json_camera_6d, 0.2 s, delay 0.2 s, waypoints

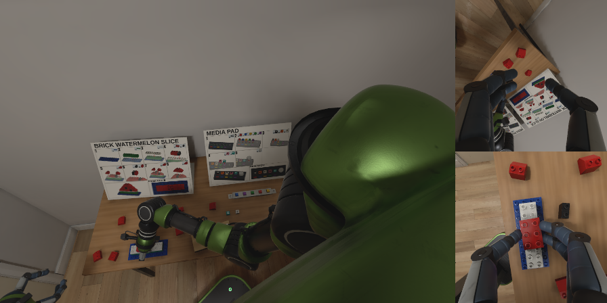R -343 385 833, -39 57 72, -8 -81 59, 26, tips 0 -21 145, 12 21 147, -12 23 146. L -561 410 655, -3 -4 100, -73 -69 -5, 45, tips 0 32 145, 12 -30 147, -12 -31 147. Base. Camera 1815, 0 -61 -79
{"right": {"position": [-0.343, 0.385, 0.833], "rotation": [-0.915, -0.170, -0.365, -0.084, -0.805, 0.587], "gripper": 0.026, "thumb": [0.000, -0.021, 0.145], "index": [0.012, 0.021, 0.147], "middle": [-0.012, 0.023, 0.146]}, "left": {"position": [-0.561, 0.410, 0.655], "rotation": [-0.686, 0.727, 0.010, -0.727, -0.685, -0.046], "gripper": 0.045, "thumb": [0.000, 0.032, 0.145], "index": [0.012, -0.030, 0.147], "middle": [-0.012, -0.031, 0.147]}, "base": [0.000, 0.000, 0.000]}

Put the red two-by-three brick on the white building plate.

{"right": {"position": [-0.344, 0.390, 0.836], "rotation": [-0.917, -0.195, -0.347, -0.051, -0.807, 0.588], "gripper": 0.011, "thumb": [0.000, -0.008, 0.140], "index": [0.012, 0.005, 0.142], "middle": [-0.012, 0.015, 0.144]}, "left": {"position": [-0.561, 0.410, 0.655], "rotation": [-0.686, 0.727, 0.011, -0.727, -0.685, -0.046], "gripper": 0.045, "thumb": [0.000, 0.032, 0.145], "index": [0.012, -0.030, 0.147], "middle": [-0.012, -0.031, 0.147]}, "base": [0.000, 0.000, 0.000]}
